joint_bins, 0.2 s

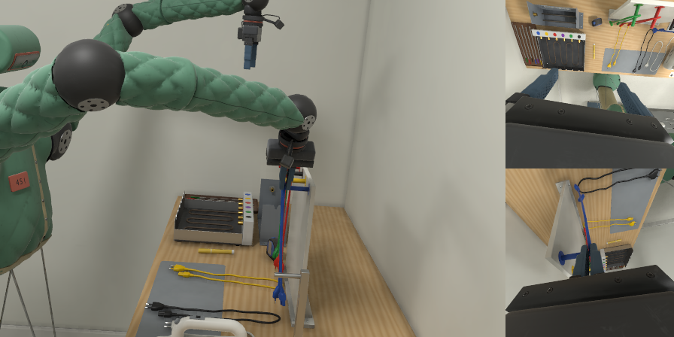R joints 124 24 -120 87 -38 64 -57, 828 18 388, -8 40 -91, -98 -20 0, 5. L joints -12 131 30 93 131 -99 22, 654 489 641, 0 0 -100, 0 -100 0, 110. Torso joints 648. Camera 895 -1323 760, -11 96 -25, 99 13 8

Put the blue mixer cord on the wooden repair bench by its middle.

129 135 132 137 126 133 118 0 128 128 128 128 128 128 128 255 128
